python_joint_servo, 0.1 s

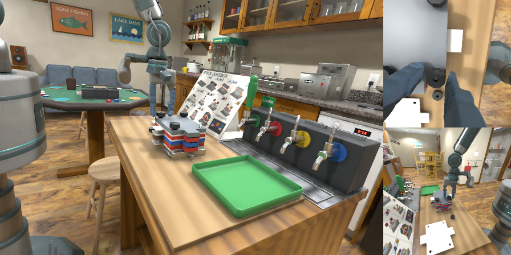R joints 23 39 112 0 29 -94, 499 -197 119, 0 0 -100, -95 31 0, 41. Torso joints 258. Camera 228 -828 295, 53 79 -30, 84 -53 10
arm.servo_j([0.397, 0.677, 1.950, -0.004, 0.506, -1.644])
arm.gripper.move(0.041)
torso.move(0.258)

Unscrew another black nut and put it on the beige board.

arm.servo_j([0.379, 0.680, 1.944, -0.007, 0.512, -1.099])
